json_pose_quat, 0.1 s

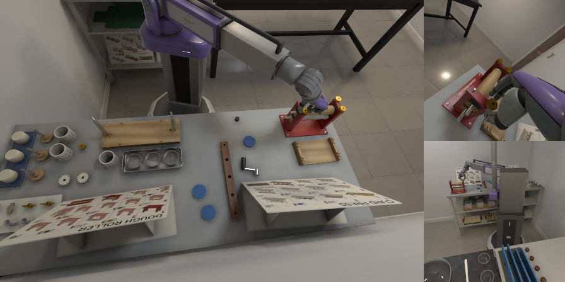R 388 677 1039, 1 0 -100, -38 93 -1, 29, tips 15 25 122, 24 69 123, 7 69 123, -9 31 78, -18 33 69. Base. Camera 933 317 1705, -44 -1 -90, -16 98 7
{"arm": {"position": [0.388, 0.677, 1.039], "rotation": [0.005, -0.193, 0.981, -0.003], "gripper": 0.029, "thumb": [0.015, 0.025, 0.122], "index": [0.024, 0.069, 0.123], "middle": [0.007, 0.069, 0.123], "ring": [-0.009, 0.031, 0.078], "little": [-0.018, 0.033, 0.069]}, "base": [0.000, 0.000, 0.000]}

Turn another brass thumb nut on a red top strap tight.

{"arm": {"position": [0.389, 0.677, 1.039], "rotation": [0.001, -0.252, 0.968, 0.000], "index": [0.024, 0.068, 0.123], "little": [-0.018, 0.033, 0.070]}}
